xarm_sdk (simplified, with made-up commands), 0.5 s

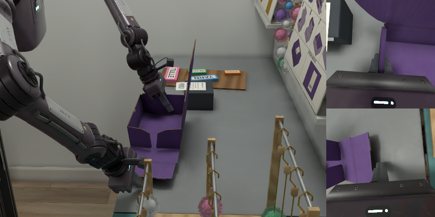R 379 -194 27, 41 44 -80, -18 -82 -54, 0. L 502 206 61, 49 -10 -86, -20 -98 0, 9. Base. Camera 386 -1223 767, 6 89 -44, 100 -7 -2
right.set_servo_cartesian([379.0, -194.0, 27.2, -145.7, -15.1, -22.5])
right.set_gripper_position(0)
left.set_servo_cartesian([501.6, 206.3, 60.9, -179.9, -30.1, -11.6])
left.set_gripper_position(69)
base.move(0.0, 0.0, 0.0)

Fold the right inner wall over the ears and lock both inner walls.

right.set_servo_cartesian([388.8, -168.8, 53.9, -149.7, -15.8, -20.8])
right.set_gripper_position(4)
left.set_servo_cartesian([501.7, 206.1, 61.1, -180.2, -30.1, -11.5])
left.set_gripper_position(47)
